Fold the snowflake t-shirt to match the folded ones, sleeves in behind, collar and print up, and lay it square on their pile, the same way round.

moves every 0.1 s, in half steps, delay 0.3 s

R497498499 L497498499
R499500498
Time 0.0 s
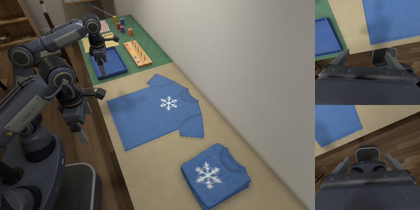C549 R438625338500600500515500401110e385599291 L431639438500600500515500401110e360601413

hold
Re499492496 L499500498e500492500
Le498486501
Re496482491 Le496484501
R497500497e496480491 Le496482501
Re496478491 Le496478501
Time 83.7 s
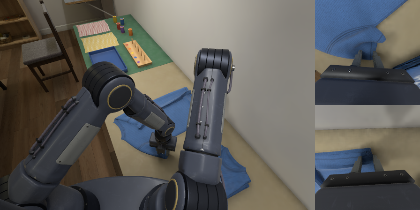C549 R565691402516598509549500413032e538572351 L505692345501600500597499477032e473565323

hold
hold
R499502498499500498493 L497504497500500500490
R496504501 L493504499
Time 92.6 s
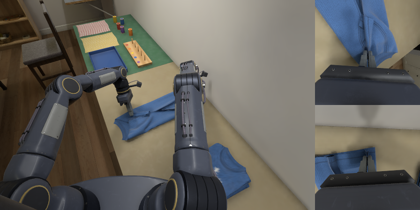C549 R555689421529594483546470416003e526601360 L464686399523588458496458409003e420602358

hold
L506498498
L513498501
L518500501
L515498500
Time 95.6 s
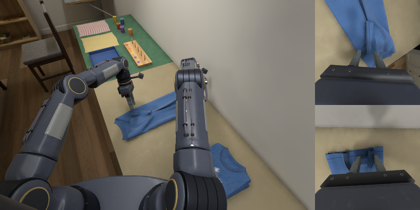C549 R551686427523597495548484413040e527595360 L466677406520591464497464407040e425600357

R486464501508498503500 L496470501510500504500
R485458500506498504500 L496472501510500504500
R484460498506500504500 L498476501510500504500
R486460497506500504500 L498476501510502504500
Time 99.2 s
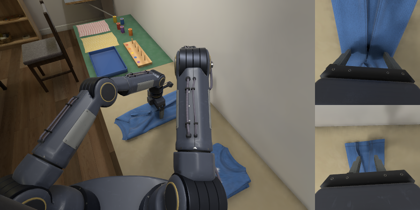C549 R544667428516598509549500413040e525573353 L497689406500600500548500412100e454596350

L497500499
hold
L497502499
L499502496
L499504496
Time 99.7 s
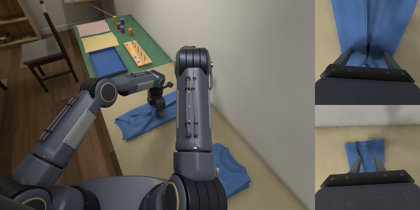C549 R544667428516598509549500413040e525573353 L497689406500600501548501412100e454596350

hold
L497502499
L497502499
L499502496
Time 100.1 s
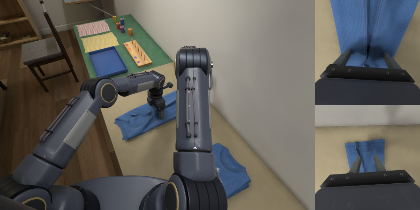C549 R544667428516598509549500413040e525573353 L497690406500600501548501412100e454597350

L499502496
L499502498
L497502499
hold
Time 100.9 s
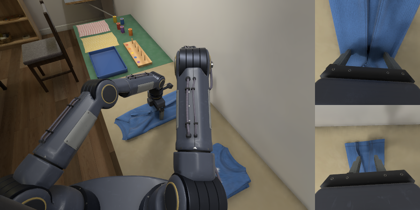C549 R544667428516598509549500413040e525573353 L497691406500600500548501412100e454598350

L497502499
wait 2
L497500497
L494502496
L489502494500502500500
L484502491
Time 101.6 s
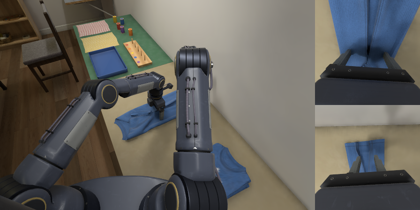C549 R544667428516598509549500413040e525573353 L497691407500600500548500412100e454598350

L481502490
L478502489500502500500
L476502488
L476502488501502502500
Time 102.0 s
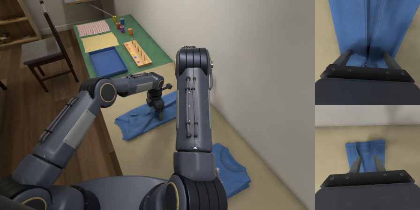C549 R544667428516598509549500413040e525573353 L496691406500600500548500412100e452596351

L476502488501502502500
L476502488
L473502487498504501500
L473502487
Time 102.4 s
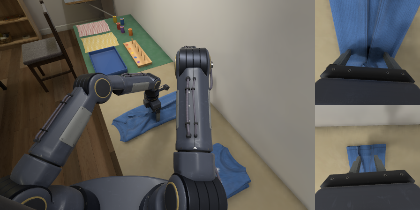C549 R544667428516598509549500413040e525573353 L493691404500600501547500412100e449592351

L473502487500502500500
L473502487500502500500
L473502487
L473502487501502502500
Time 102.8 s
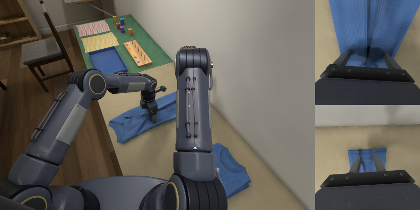C549 R544667428516598509549500413040e525573353 L488691402500600500545500411100e446588352

L476502488501502502500
L476502488498502501500
L476502488498502501500
L478502489500502500500
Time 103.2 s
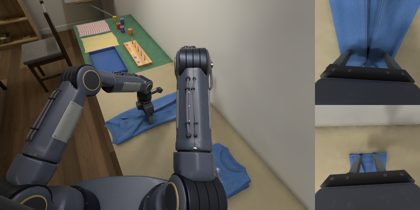C549 R544667428516598509549500413040e525573353 L484691400500600500544500410100e443585352

L481502490
L483502490500502500500
L484502491
hold
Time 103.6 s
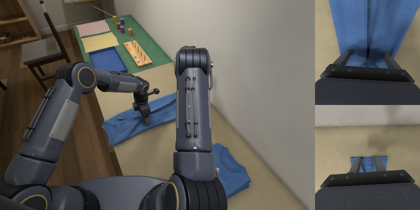C549 R544667428516598509549500413040e525573353 L480691398500600500542500409100e440582352

hold
hold
hold
R493498492498494501497 L497490497499500503490
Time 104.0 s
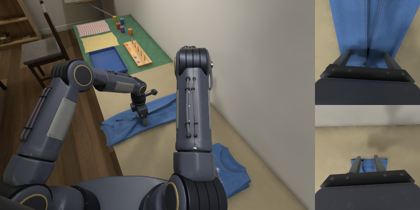C549 R544667428516598509549500413040e525573353 L477691397501600500542500409100e438581352

R485496489498486501500 L497476497499500503490
R480494487498480501500 L499466498500500500490
R479494485497476499500 L499464496
R478496483497476499500 L499464498
R476496482498474501500 L499466498500500500460
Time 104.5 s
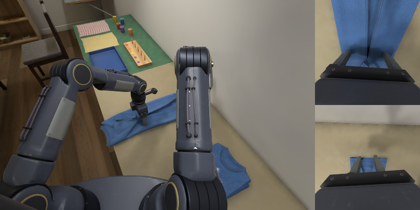C549 R542667427515599509555499416037e525572353 L476688397499600500542500409100e438579351

R475496480496472501500 L499468498500502500460
R473496481496472501500 L499474496500506500462
R470496480496468501500 L497476499500508500500
R470494480496468501500 L493478499500508500500
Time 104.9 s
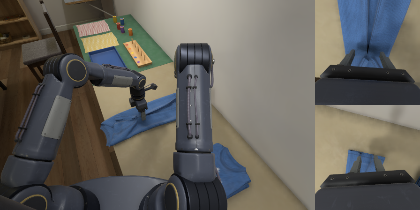C549 R537666424513599510569498428037e524568351 L476681397500600500541500409069e437575349

R470496478496468500500 L490476497500508500500
R467496477496466500500 L488476498500510500500
R467494477496464501500 L486476497500510500500
R467494477496464501500 L482478499500510500500
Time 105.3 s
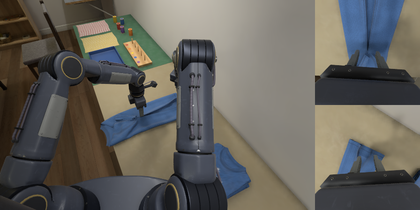C549 R531666419510599509584497446037e525564348 L476676397500600500536500407042e435572348

R466494475496462501500 L478478498500510500500
R466496475496462501500 L475480497500510500500
R466496475496464501500 L475478497500510500500
R466494475496464500500 L473480496500510500500
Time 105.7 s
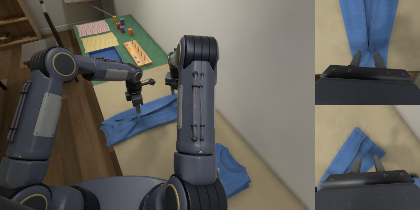C549 R525665415507599509595496470037e525561346 L473672397500600500529500404038e432568347

R466494475494464500500 L469482497500510500500
R469494476494464500500 L466484496500510500500
R469496476496464501500 L466484496500510500500
R469496476496464501500 L464486495500510500500
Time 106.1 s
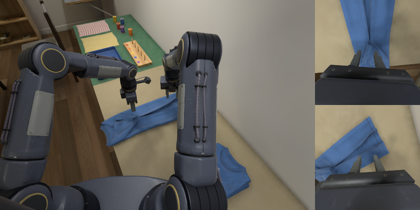C549 R518664410505600507600496497037e525558344 L467668396500600500522500402038e427565346

R469496476496466501500 L462488496500510500500
R470496478496468501500 L460490497500508500500
R472496479496468501500 L461492498500508500500
R473496481496470501500 L462492498500508500500
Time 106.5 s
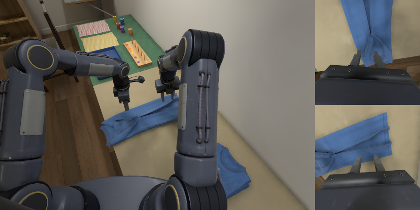C549 R512664405503600505598496521037e526556343 L461665396500600500516500401038e422562344

R476496482496472501500 L464494497500508500500
R477496481497474499500 L466494496500506500500
R480496482497476499500 L468496496500506500500
R478496483498476501500 L468496496500506500500
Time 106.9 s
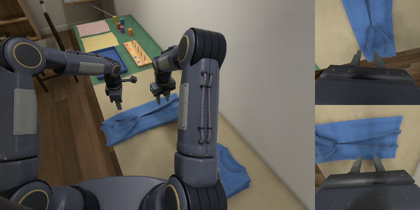C549 R506663401501600503590498543037e526555342 L453663395500600500509500400038e415560343

R481496484496478501500 L469498497499506503500
R486496486498482501500 L473498498501506502500
R490498491498490501500 L483498496
L494498496
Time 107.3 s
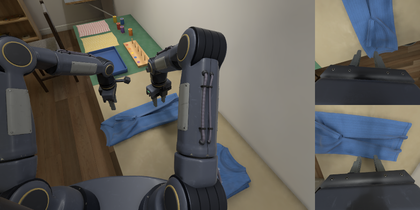C549 R501663398500600501581499559037e526554341 L446663395500600500505500400038e411558341

hold
hold
hold
hold
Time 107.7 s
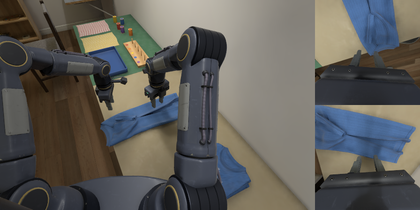C549 R499662396500600499575500566037e526554341 L442663395499600500502500400038e409558340

B501504496
B503510488
B504517479
B506524470
B508530462
B511536454
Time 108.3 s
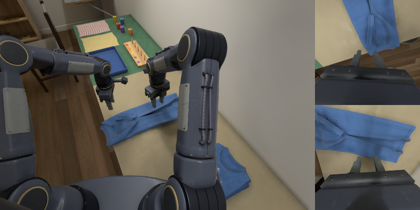C549 R500662396500600499576500565037e525554341 L442663395499600500501500400038e408558342

B513542446
B514548440
B515552434
B517556429
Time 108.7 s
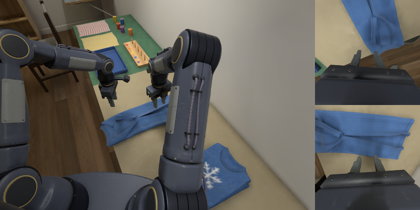C549 R502662395500600499583500556037e521554338 L445663401499600500490500401038e405558351

B519560424
B520563420
B521565418
B522566415
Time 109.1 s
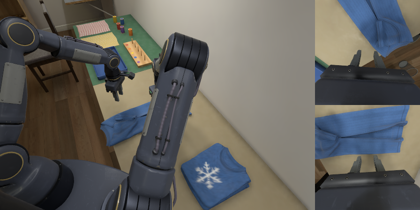C549 R506662394500600499592500539037e514554333 L451663410499600500471500404038e402558369

B521565416
B521566415
B521566417
B520562421
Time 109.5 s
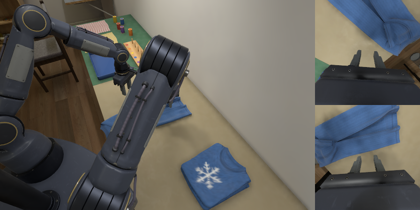C549 R509662391500600499598500519037e503555330 L459663419499600500451500413038e403558392

B519561422
B518557427
B516554432
B515549438
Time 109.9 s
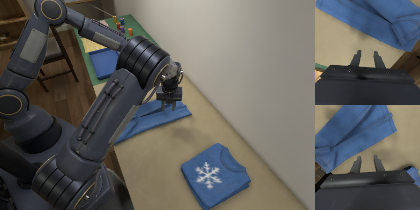C549 R513662387500600500600500491037e492554330 L472663428500600500429500429038e410558414

B513543445
B511537453
B509532460
R499498496 B507526468
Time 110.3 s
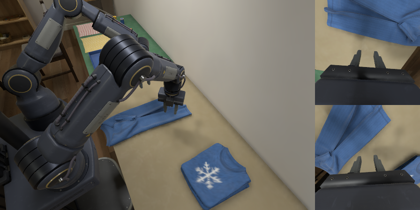C549 R515662384499600500596500473037e483554331 L482663431500600501418500443038e420558430

B504518478
B503511486
hold
hold
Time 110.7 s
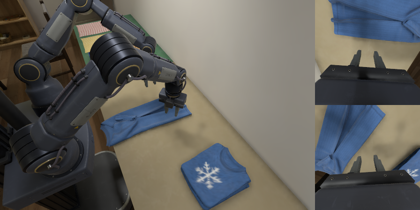C549 R516662381499600500592500460037e478554333 L490663433500600501410500456038e427558439

hold
hold
hold
R505504507502492499500 L507502501
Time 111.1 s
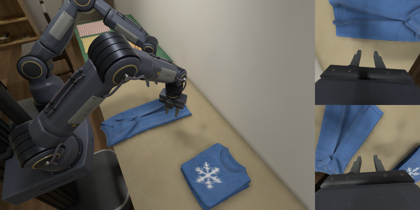C549 R516662380499600500590500457037e477554334 L492663432500600501409500458038e429558441

R512508513502486499500 L516508502497500499500
R516510517504480500500 L522512502
R517510521504476500500 L527512502497500497500
R520514524504474500500 L529512502495500498500
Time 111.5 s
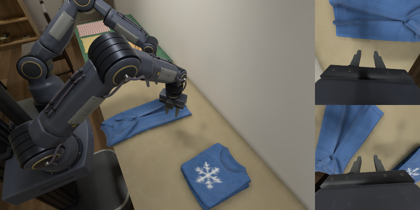C549 R516662380499600500591500458037e477555334 L492663432500600501409500458038e429558441

R521516526506472500500 L532514504495500498500
R524516527506470500500 L534516504495500498500
R524516529506470498500 L536516503494500496500
R524518529506468498500 L536516505
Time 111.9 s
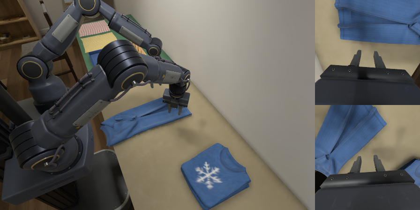C549 R520665385499600503597502475037e481560335 L498666433501600498409500458038e432563442

R525518531506468500500 L536518505497500497500
R527518530506468500500 L536518503495500498500
R524516529506468500500 L536518505494498496500
R524516527506470500500 L534516504494500496500
